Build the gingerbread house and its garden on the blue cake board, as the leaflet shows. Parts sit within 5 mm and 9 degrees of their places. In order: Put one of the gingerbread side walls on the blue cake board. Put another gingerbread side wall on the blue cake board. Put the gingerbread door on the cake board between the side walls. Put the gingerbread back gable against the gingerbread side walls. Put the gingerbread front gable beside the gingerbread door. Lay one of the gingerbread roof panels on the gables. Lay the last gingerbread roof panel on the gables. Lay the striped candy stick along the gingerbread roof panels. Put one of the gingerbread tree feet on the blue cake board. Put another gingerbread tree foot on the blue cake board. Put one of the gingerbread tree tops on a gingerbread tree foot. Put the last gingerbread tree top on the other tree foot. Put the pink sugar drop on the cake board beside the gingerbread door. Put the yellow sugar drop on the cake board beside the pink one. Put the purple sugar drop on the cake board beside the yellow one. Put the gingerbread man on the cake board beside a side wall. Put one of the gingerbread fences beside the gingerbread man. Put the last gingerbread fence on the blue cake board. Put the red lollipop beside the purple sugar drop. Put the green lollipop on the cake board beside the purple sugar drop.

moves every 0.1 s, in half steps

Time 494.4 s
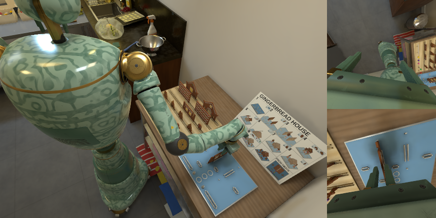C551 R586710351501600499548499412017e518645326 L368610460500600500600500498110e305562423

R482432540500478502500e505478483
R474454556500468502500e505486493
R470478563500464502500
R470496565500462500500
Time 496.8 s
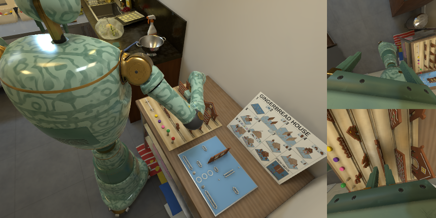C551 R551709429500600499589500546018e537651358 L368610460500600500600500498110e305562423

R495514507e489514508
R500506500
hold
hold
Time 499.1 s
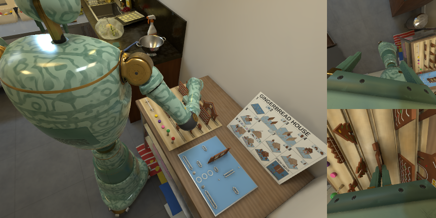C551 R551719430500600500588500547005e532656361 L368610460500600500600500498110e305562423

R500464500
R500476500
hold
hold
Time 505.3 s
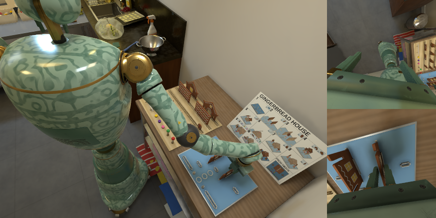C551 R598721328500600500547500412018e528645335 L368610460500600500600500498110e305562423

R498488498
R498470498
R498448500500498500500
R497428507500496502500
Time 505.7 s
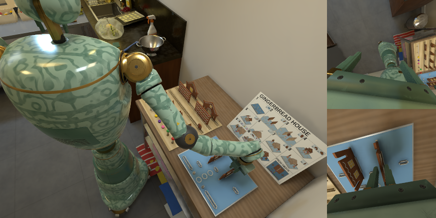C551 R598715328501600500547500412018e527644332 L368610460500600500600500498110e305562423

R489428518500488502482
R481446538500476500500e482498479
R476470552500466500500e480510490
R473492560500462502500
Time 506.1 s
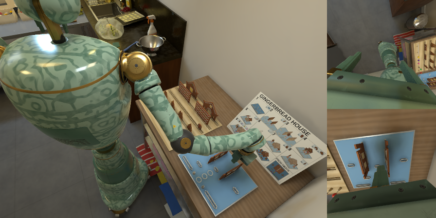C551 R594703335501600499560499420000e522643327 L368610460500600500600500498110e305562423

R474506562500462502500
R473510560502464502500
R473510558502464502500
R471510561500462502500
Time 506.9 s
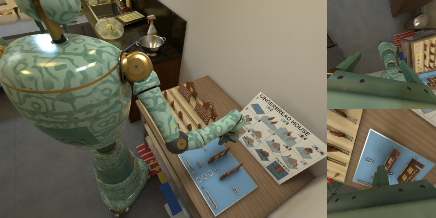C551 R584707361501600500593499464000e518649330 L368610460500600500600500498110e305562423

R473508558500464502500e501512514
R473508558500462500500
R473510558500462500500
R473510558500464500500
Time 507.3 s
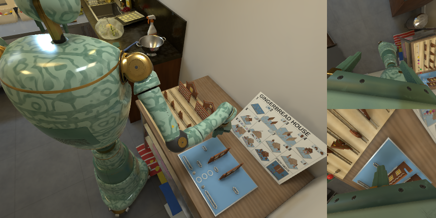C551 R578709374501600499600499491000e519651333 L368610460500600500600500498110e305562423

R473508560502464500500
R475508560502464500500
R475508558500464502500
R473510558500464502500e509512525
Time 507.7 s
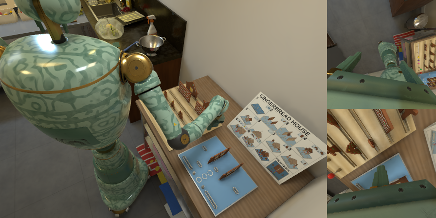C551 R573711386500600500598500518000e521653337 L368610460500600500600500498110e305562423

R473508558502464500500e507514527
R475508558500464500500e509510527
R479514549500468500518
R484524534500478500500
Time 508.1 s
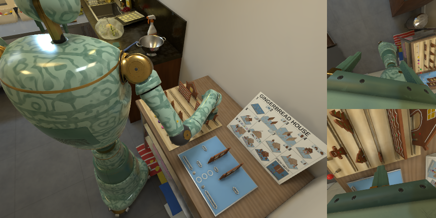C551 R568713399500600500591500542003e523655342 L368610460500600500600500498110e305562423

R491524518502488500500
R497514507
hold
hold
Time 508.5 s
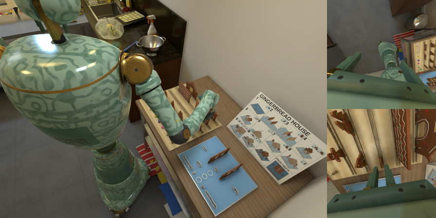C551 R567717401501600500588499547018e522657344 L368610460500600500600500498110e305562423

R500500500
hold
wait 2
R500514498498500500500
R498530498
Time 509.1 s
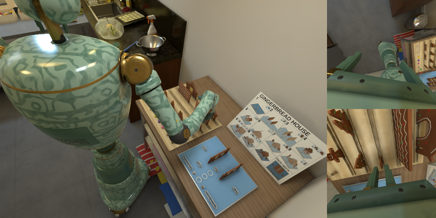C551 R567719401500600500588500547018e522657344 L368610460500600500600500498110e305562423

R498538500
R498538500
R500532500
R500522500
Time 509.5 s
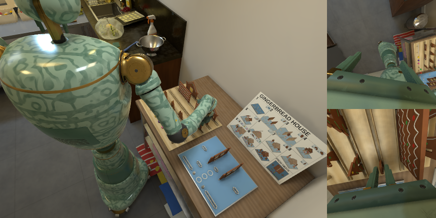C551 R566727401500600499588500547018e521659347 L368610460500600500600500498110e305562423

R500510500
hold
hold
R500498500500500500489
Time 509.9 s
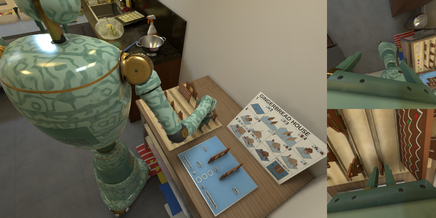C551 R566727401500600500588500547017e520660347 L368610460500600500600500498110e305562423

hold
hold
hold
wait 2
R500486498
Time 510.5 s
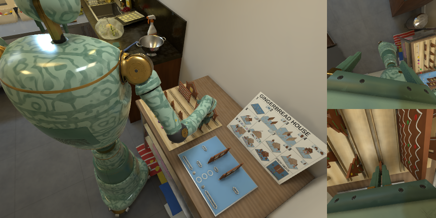C551 R566727401500600500588500547005e520660347 L368610460500600500600500498110e305562423

R500472498e501496494
R500464500e503494493
R500466500
R500478500
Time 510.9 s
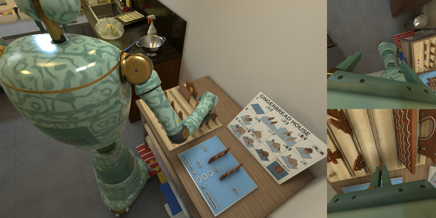C551 R567720401501600500588500547005e521658345 L368610460500600500600500498110e305562423

hold
hold
R503482485
R508466468
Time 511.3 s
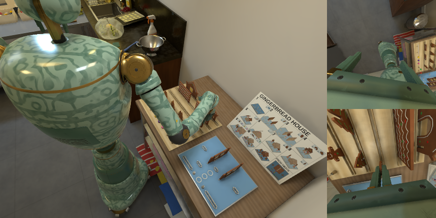C551 R567717399500600500588500547005e521657344 L368610460500600500600500498110e305562423

R514462438
R519468411e483476444
R522470398e476476442
R524470397e475474446
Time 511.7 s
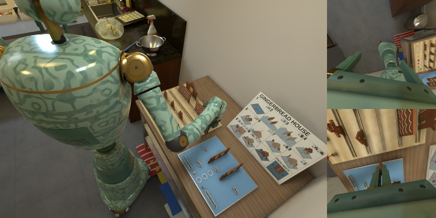C551 R571710380501600500588500547005e518652333 L368610460500600500600500498110e305562423

R524470397e478470451
R524470395e479470455
R524470395500500500500e480472459
R524470397e481478467
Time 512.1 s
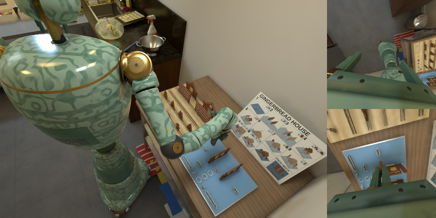C551 R576704358500600500588500547005e513646323 L368610460500600500600500498110e305562423

R524474397e478496484
R523484402e482504493
R519512413e488508500
R516538427
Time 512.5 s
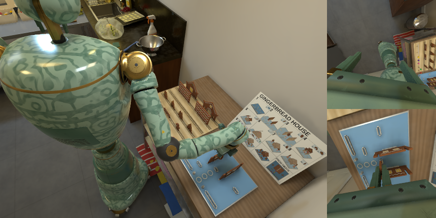C551 R580703338500600500588500547005e510646321 L368610460500600500600500498110e305562423

R511558453
R505568476
R503564493
R500550500
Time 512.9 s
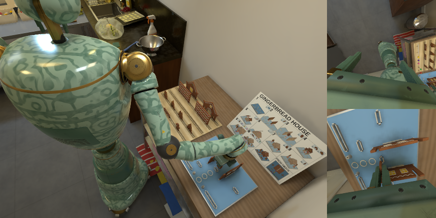C551 R581716333500600500588500547005e510650325 L368610460500600500600500498110e305562423

R500530502
R500512500
R500504502
hold
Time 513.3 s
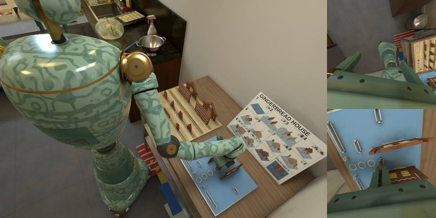C551 R581719333500600500588500547005e510651326 L368610460500600500600500498110e305562423

hold
hold
hold
R500510498
R500520498500500498500
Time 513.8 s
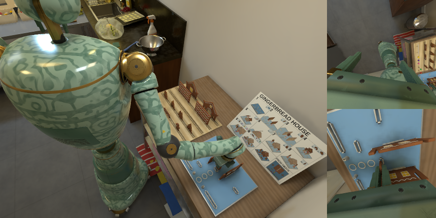C551 R581720333500600500588500547005e510651326 L368610460500600500600500498110e305562423

R500522500
R500516500
R500510500
R500508500
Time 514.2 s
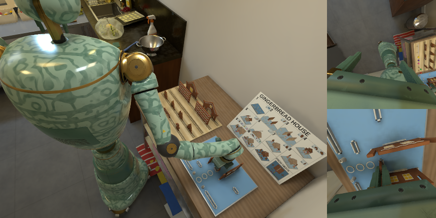C551 R581723333501600499588499547005e510653328 L368610460500600500600500498110e305562423

R500506500
R500506500
R500506500
R500506500
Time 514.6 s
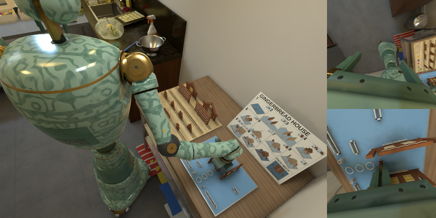C551 R581725333501600499588499547005e510653328 L368610460500600500600500498110e305562423

R500504500
R500502500
R500502500
hold
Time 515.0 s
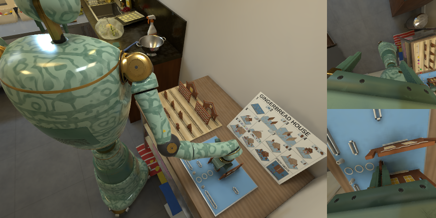C551 R581726333501600500588499547005e510653329 L368610460500600500600500498110e305562423

hold
hold
R500498500500500500512
Re499506504
hold
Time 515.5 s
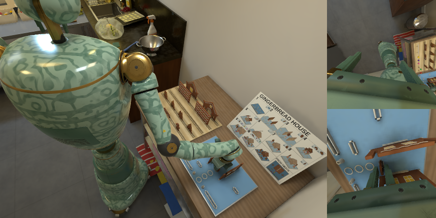C551 R581726333501600499588499547017e510654329 L368610460500600500600500498110e305562423

hold
R500488500
R498466500
R497442505
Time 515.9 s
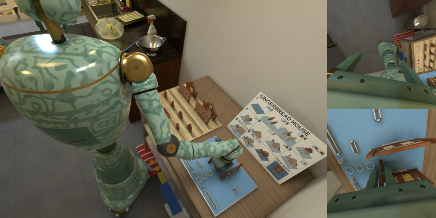C551 R581723333501600499588499547017e510653328 L368610460500600500600500498110e305562423

R496424513
R493426538500500502482
R490444571e505492497
R485466599e510504510
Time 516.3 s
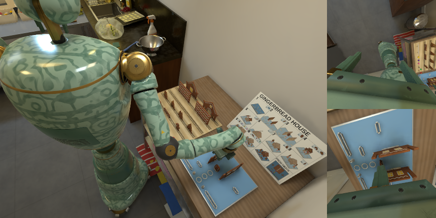C551 R580708341501600499588499547000e509649324 L368610460500600500600500498110e305562423

R483480609e516508519
R482488614e523510524
R484490613e530510529
R484490611e535508534
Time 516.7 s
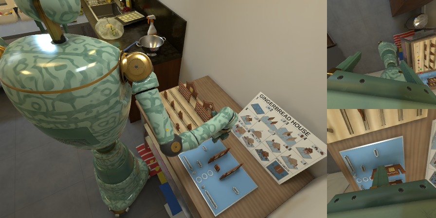C551 R576705365501600499588499547000e514651329 L368610460500600500600500498110e305562423

R482488612e538506537
R482488612e541504543
R484490611e544504548
R484488611e545502554
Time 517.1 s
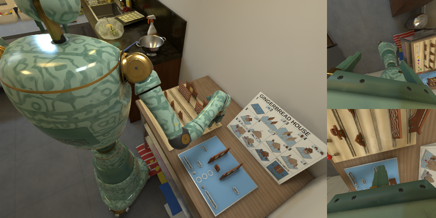C551 R573703389501600499588499547000e523652337 L368610460500600500600500498110e305562423

R484488611e547500560
R483488609e546498566
R483490609e543496571
R483490609e540494578
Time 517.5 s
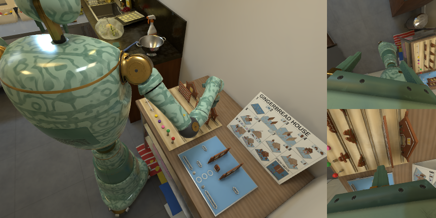C551 R570701413501600499588500547000e533652351 L368610460500600500600500498110e305562423

R483488609e537492582
R484488611e532492587
R484488611e525492593
R484488611e513492597
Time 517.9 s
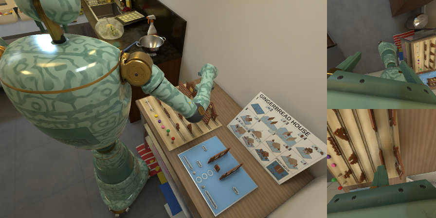C551 R567699436500600499588500547000e540650370 L368610460500600500600500498110e305562423

R484488611e504494601
R484488611502500500500e493496606
R482488612e483496609
R482488612e473492611
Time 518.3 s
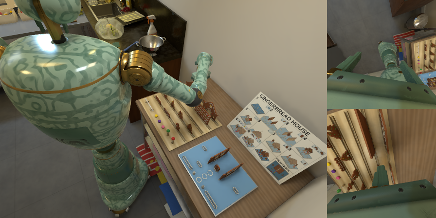C551 R564697460500600499588500547000e539648393 L368610460500600500600500498110e305562423

R481488610
R484498593502500500518
R488512564
R493518534
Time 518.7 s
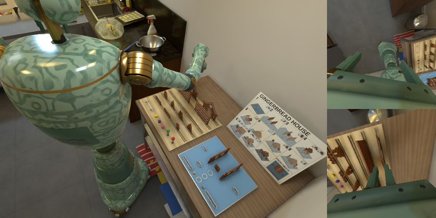C551 R561697479500600499588501547018e533645413 L368610460500600500600500498110e305562423

R496514513
hold
R498502500
hold
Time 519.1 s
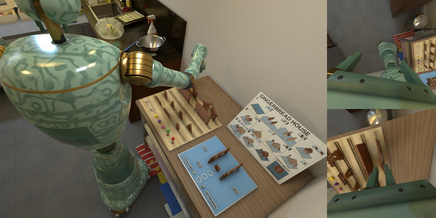C551 R561699481500600500588500547018e532644414 L368610460500600500600500498110e305562423

hold
hold
R500518500
R498536500502498502500
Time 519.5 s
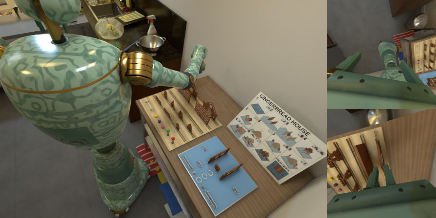C551 R560701481500600500588500547018e532645414 L368610460500600500600500498110e305562423

R498548500
R500548498
R500540498
R500526500
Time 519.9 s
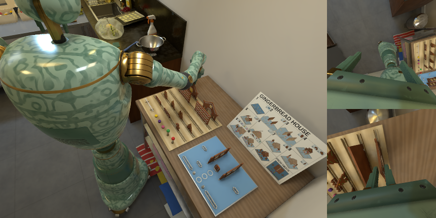C551 R560711481499600500588500548018e530646415 L368610460500600500600500498110e305562423

R500512500
hold
hold
R500498500500500500489
hold
